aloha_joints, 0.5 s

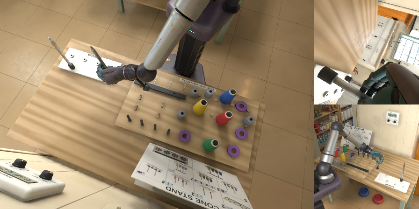R joints -33 51 -26 95 -66 49 53, 581 -78 152, -24 -86 -44, 97 -20 -13, 9, tips 16 34 124, 22 58 126, 5 58 125, -12 58 121, -27 55 109. Torso joints 755. Base. Camera 764 361 871, -27 -20 -94, -65 76 2
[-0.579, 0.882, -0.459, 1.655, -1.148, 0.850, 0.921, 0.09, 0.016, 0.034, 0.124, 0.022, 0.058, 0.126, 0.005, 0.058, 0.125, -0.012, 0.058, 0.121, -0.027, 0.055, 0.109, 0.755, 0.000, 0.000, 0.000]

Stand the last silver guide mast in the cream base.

[-0.528, 1.116, -0.565, 1.515, -1.217, 0.954, 0.961, 0.00, 0.016, 0.049, 0.119, 0.021, 0.047, 0.122, 0.005, 0.055, 0.124, -0.012, 0.057, 0.121, -0.027, 0.054, 0.109, 0.755, 0.000, 0.000, 0.000]
